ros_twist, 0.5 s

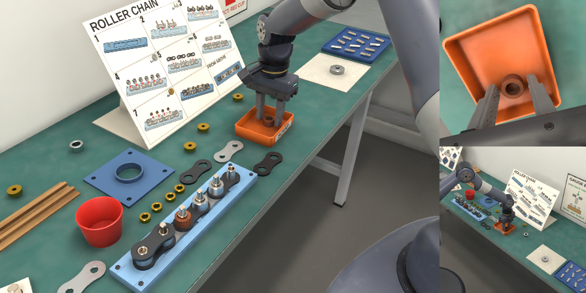R 598 -121 25, 0 1 -100, 95 32 0, 40. Base. Camera -37 472 593, 65 -46 -61, -58 -82 0

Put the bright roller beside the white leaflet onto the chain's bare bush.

twist: {linear: {x: 0.036, y: -0.037, z: 0.076}, angular: {x: 0.00, y: 0.00, z: 0.00}}
gripper: {position: 0.045}
cmd_vel: {linear: {x: 0.000, y: 0.000}, angular: {z: 0.000}}
